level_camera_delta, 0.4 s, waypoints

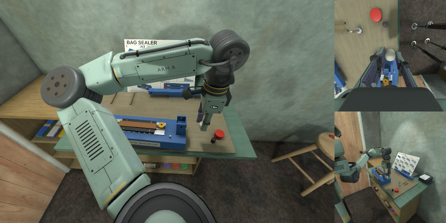R 128 358 284, 1 100 1, -11 1 -99, 25. Base. Camera 520, 0 73 69, 100 0 0

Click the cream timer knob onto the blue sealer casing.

R355488509499485501490 B500500500
